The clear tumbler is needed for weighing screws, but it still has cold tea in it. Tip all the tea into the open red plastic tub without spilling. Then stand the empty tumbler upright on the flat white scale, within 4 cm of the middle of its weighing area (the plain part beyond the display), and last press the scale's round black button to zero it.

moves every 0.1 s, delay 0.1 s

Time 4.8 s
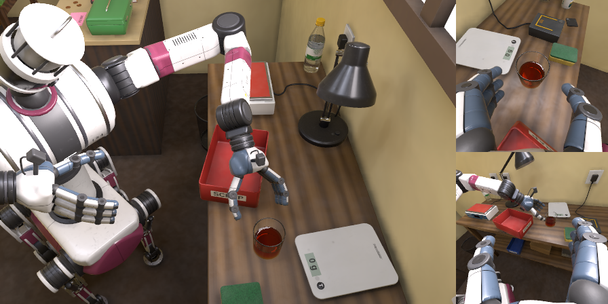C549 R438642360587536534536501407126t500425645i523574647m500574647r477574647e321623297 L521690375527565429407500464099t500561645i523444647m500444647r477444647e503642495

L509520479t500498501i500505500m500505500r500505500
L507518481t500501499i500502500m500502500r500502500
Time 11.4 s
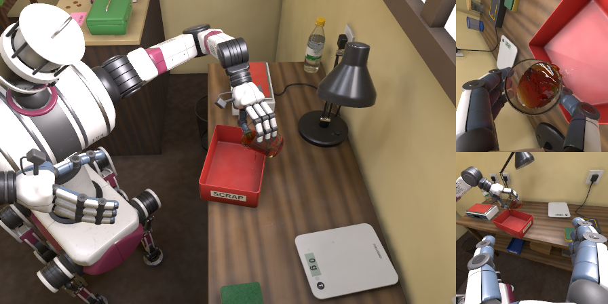C549 R438642360587536534536501407126t500425645i523574647m500574647r477574647e321623297 L521678425530571436458570558069t500545645i523462646m500458647r477460647e476668530

L498504498498510488500
L498503499498510487500
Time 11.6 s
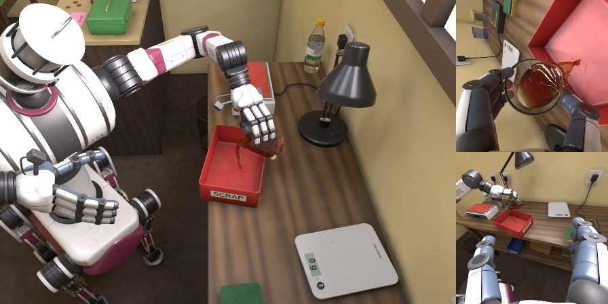C549 R438642360587536534536501407126t500425645i523574647m500574647r477574647e321623297 L521679425531568434467573560069t500545645i523462646m500458647r477460647e474671531

L498503499498509487500e487508507
L498503500497508488500
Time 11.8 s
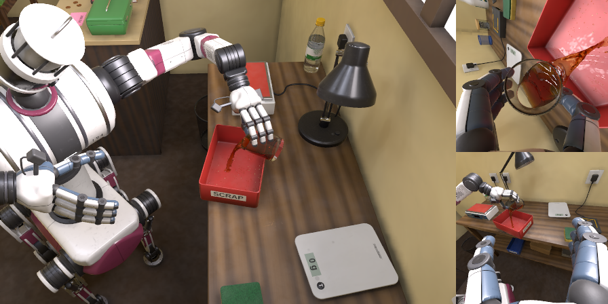C549 R438642360587536534536501407126t500425645i523574647m500574647r477574647e321623297 L521680424532564430481577561069t500545645i523462646m500458647r477460647e472673532

L498504500497508488500
L497503500496507488500
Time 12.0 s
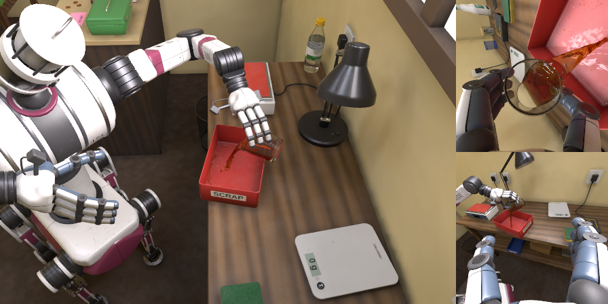C549 R438642360587536534536501407126t500425645i523574647m500574647r477574647e321623297 L521680424533561428489579561069t500545645i523462646m500458647r477460647e469675533

L497502500496507488500
L497501501496506488500
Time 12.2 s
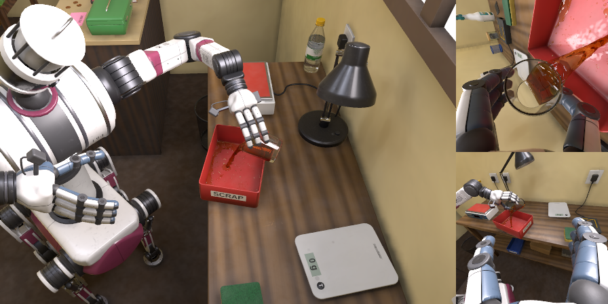C549 R438642360587536534536501407126t500425645i523574647m500574647r477574647e321623297 L520681424534556424500581559069t500545645i523462646m500458647r477460647e466677534

L497501502495506488500
L497501502495505488500
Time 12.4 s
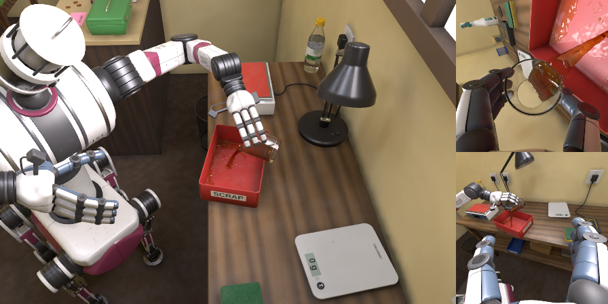C549 R438642360587536534536501407126t500425645i523574647m500574647r477574647e321623297 L520682424535549420512582556069t500545645i523462646m500458647r477460647e463680535

L496500502494505487500
L496500502493505486500
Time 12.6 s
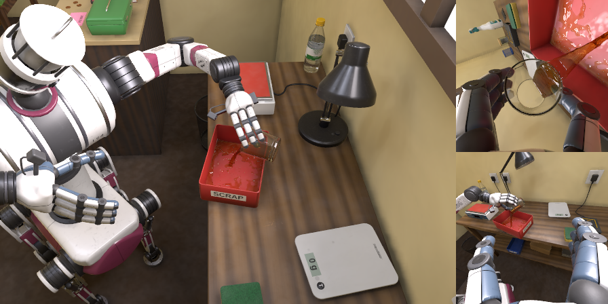C549 R438642360587536534536501407126t500425645i523574647m500574647r477574647e321623297 L519682424535544418519583553069t500545645i523462646m500458647r477460647e459683536

L495499503493505485500
L495498504492504484500
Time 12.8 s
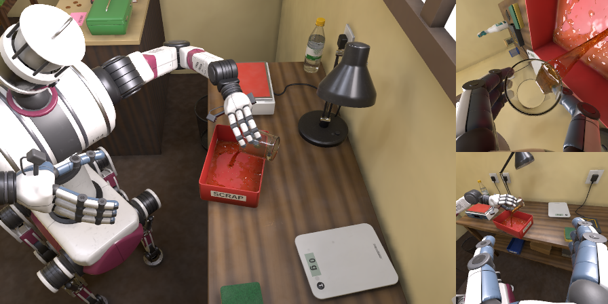C549 R438642360587536534536501407126t500425645i523574647m500574647r477574647e321623297 L518682424536537414529583548069t500545645i523462646m500458647r477460647e454687536

L494497503492503484500
L495496503493502487500
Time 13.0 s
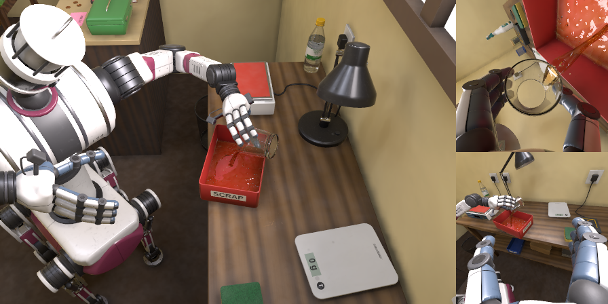C549 R438642360587536534536501407126t500425645i523574647m500574647r477574647e321623297 L517681425537526411543581541069t500545645i523462646m500458647r477460647e449692536

L496496502495501490500
L498497501
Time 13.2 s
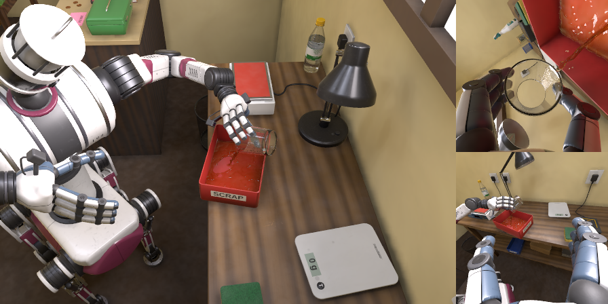C549 R438642360587536534536501407126t500425645i523574647m500574647r477574647e321623297 L516680426538517409551578536069t500545645i523462646m500458647r477460647e444696535

L499498500499501498500
hold
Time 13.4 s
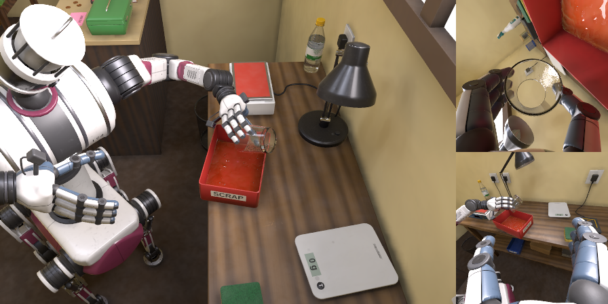C549 R438642360587536534536501407126t500425645i523574647m500574647r477574647e321623297 L516680426538514409555576534069t500545645i523462646m500458647r477460647e443699534

hold
hold
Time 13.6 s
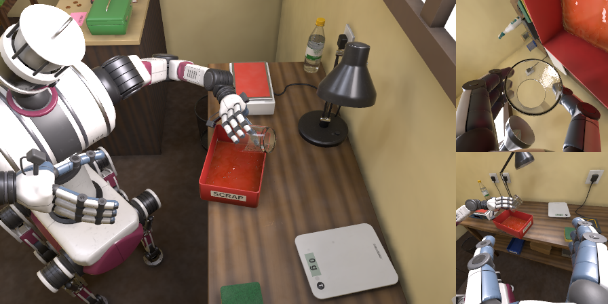C549 R438642360587536534536501407126t500425645i523574647m500574647r477574647e321623297 L515679426538513408555576534069t500545645i523462646m500458647r477460647e443699534

hold
L501502499502500503500
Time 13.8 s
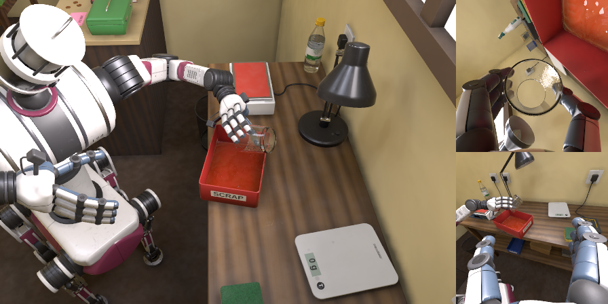C549 R438642360587536534536501407126t500425645i523574647m500574647r477574647e321623297 L515679426538513408555576534069t500545645i523462646m500458647r477460647e443699534

L503503498504499508500
L505503497507497513500
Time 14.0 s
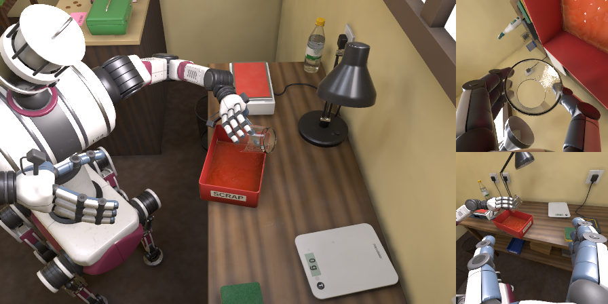C549 R438642360587536534536501407126t500425645i523574647m500574647r477574647e321623297 L516680426537515408554577535069t500545645i523462646m500458647r477460647e443698535

L506502497509496518500
L507501496511494522500
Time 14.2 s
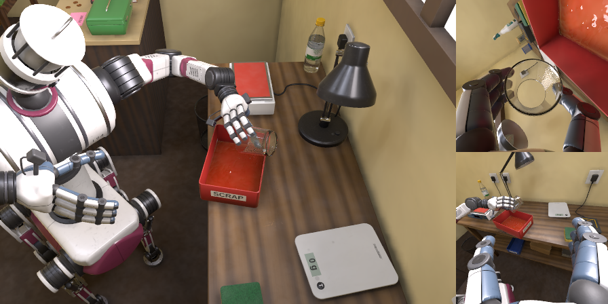C549 R438642360587536534536501407126t500425645i523574647m500574647r477574647e321623297 L516681425537520409549579538069t500545645i523462646m500458647r477460647e447693536

L508499495511491524500
L509497489510488525500
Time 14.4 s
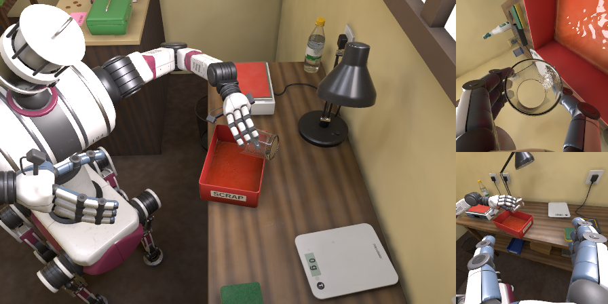C549 R438642360587536534536501407126t500425645i523574647m500574647r477574647e321623297 L518682424536536414531582547069t500545645i523462646m500458647r477460647e454686537

L511495483508486524500
L514493475506483523500
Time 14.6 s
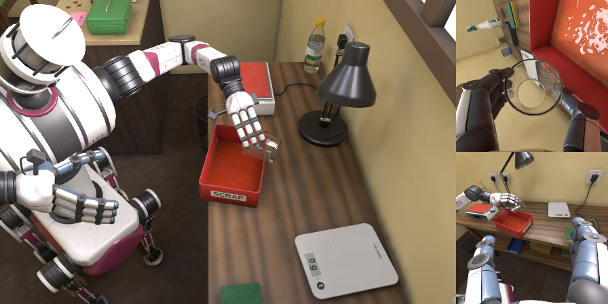C549 R438642360587536534536501407126t500425645i523574647m500574647r477574647e321623297 L520682423535549420511582555069t500545645i523462646m500458647r477460647e464679535

L516492470505481522500
L518492466503479521500
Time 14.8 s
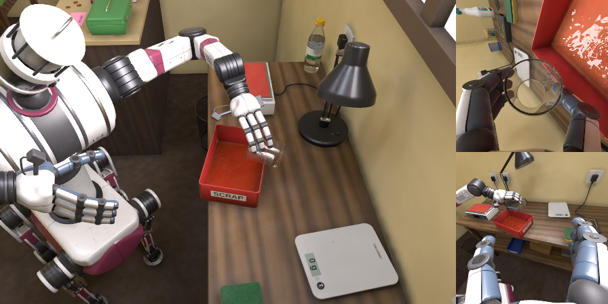C549 R438642360587536534536501407126t500425645i523574647m500574647r477574647e321623297 L523681418535559427490580560069t500545645i523462646m500458647r477460647e475670531

L520492465501478519500
L521494465499477518500
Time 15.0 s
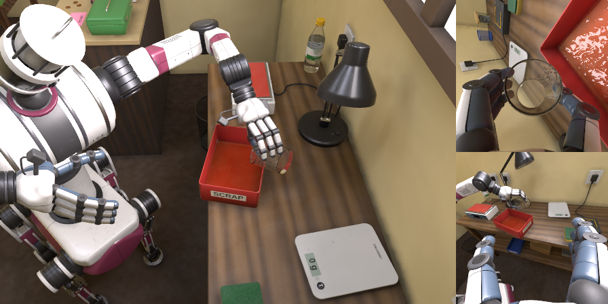C549 R438642360587536534536501407126t500425645i523574647m500574647r477574647e321623297 L527679411535567434469575559069t500545645i523462646m500458647r477460647e485659523

L522496466498476518500
L523497468496476517500
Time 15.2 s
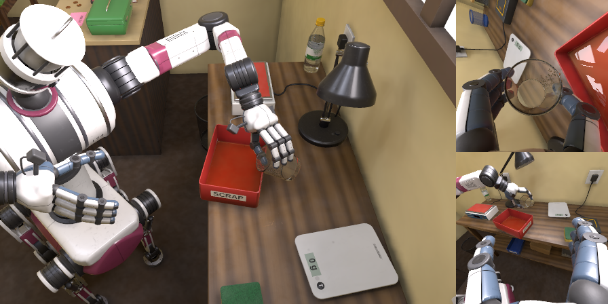C549 R438642360587536534536501407126t500425645i523574647m500574647r477574647e321623297 L531678403536572440450569552069t500545645i523462646m500458647r477460647e493649515

L523498470495475515500
L524499472493475514500
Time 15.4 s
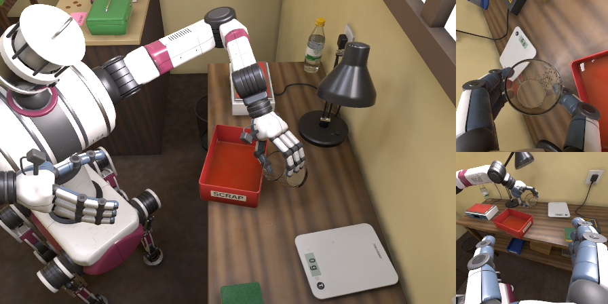C549 R438642360587536534536501407126t500425645i523574647m500574647r477574647e321623297 L536678396536575445433562541069t500545645i523462646m500458647r477460647e498642505

L524500473492475514500
L524502475491475513500
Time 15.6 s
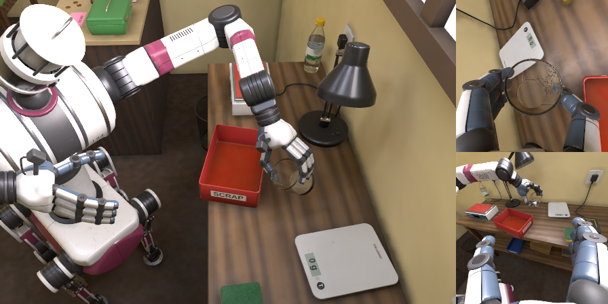C549 R438642360587536534536501407126t500425645i523574647m500574647r477574647e321623297 L541678390538577449420555524069t500545645i523462646m500458647r477460647e501637497

L524503477490474512500
L524504478488474511500
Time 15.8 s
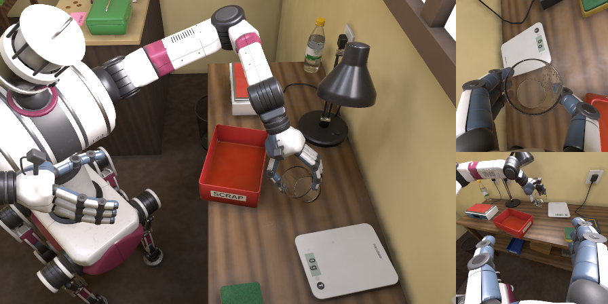C549 R438642360587536534536501407126t500425645i523574647m500574647r477574647e321623297 L545678386538578451414549511069t500545645i523462646m500458647r477460647e503634490

L523505479487475510500
L522506480486475509500
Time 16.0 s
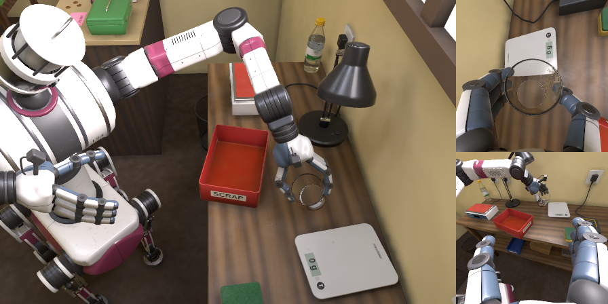C549 R438642360587536534536501407126t500425645i523574647m500574647r477574647e321623297 L551679379541578453409539485069t500545645i523462646m500458647r477460647e505632483

L522506481485476508500
L521508483483476507500
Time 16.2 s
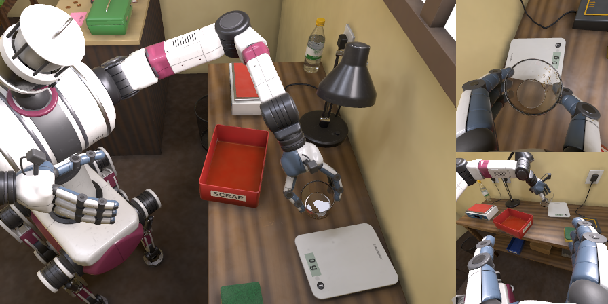C549 R438642360587536534536501407126t500425645i523574647m500574647r477574647e321623297 L556680375544576453411530466069t500545645i523462646m500458647r477460647e506632478

L520508484482477506500
L516508487483480505500
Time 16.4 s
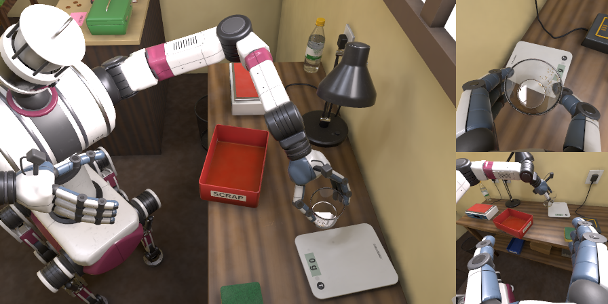C549 R438642360587536534536501407126t500425645i523574647m500574647r477574647e321623297 L561682371548574453417520448069t500545645i523462646m500458647r477460647e507633473

L512507489484484504500
L510506492489489502500
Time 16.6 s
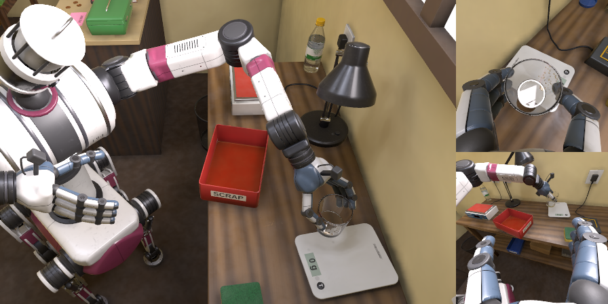C549 R438642360587536534536501407126t500425645i523574647m500574647r477574647e321623297 L564684367552570451426510434069t500545645i523462646m500458647r477460647e508635470

L509504495494494500500
L505502497497497500500
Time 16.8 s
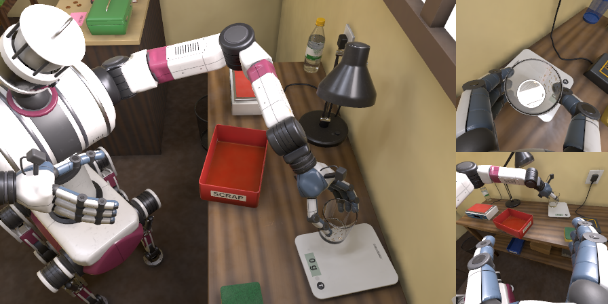C549 R438642360587536534536501407126t500425645i523574647m500574647r477574647e321623297 L566685365555567450432502427069t500545645i523462646m500458647r477460647e509636469

L501500500499499500500
L500499501
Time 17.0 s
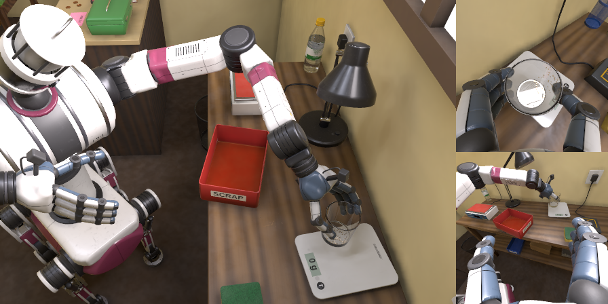C549 R438642360587536534536501407126t500425645i523574647m500574647r477574647e321623297 L568686364557565450433500425069t500545645i523462646m500458647r477460647e509637468

hold
hold
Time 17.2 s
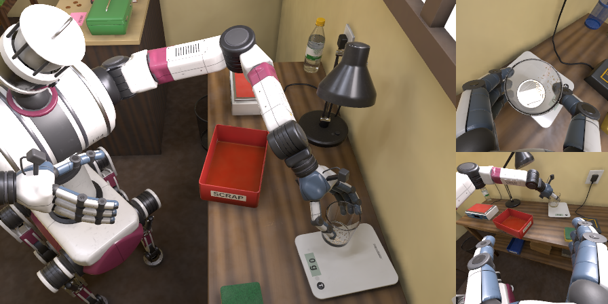C549 R438642360587536534536501407126t500425645i523574647m500574647r477574647e321623297 L568686364557565450434500425069t500545645i523462646m500458647r477460647e509637468

hold
hold
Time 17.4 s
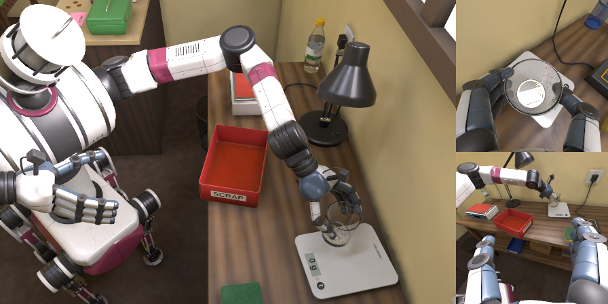C549 R438642360587536534536501407126t500425645i523574647m500574647r477574647e321623297 L568686364557565450434500425069t500545645i523462646m500458647r477460647e509637468

hold
hold
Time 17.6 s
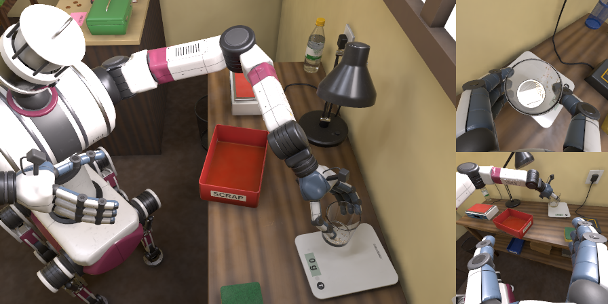C549 R438642360587536534536501407126t500425645i523574647m500574647r477574647e321623297 L568686364557565450434500425069t500545645i523462646m500458647r477460647e509637468

hold
hold
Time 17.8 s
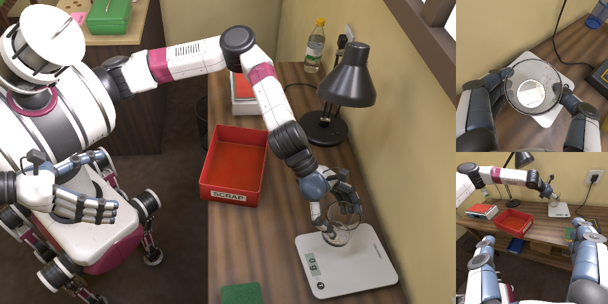C549 R438642360587536534536501407126t500425645i523574647m500574647r477574647e321623297 L568686364557565450434500425069t500545645i523462646m500458647r477460647e509637468

hold
hold
